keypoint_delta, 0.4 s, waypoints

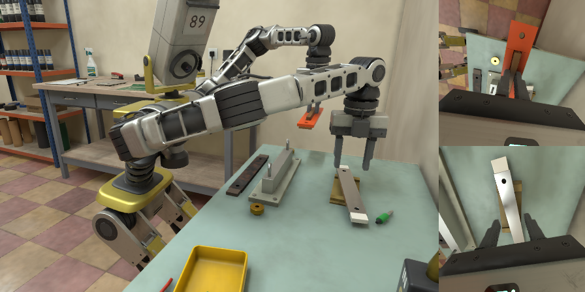R 306 274 631, 0 100 0, 97 0 -25, 51. L 283 198 876, 0 100 0, 91 0 -42, 11. Base. Camera 1197, 0 34 94, 100 1 0

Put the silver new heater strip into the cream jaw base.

R500547500501501500501501500 L500499500490500504510500495 B500500500
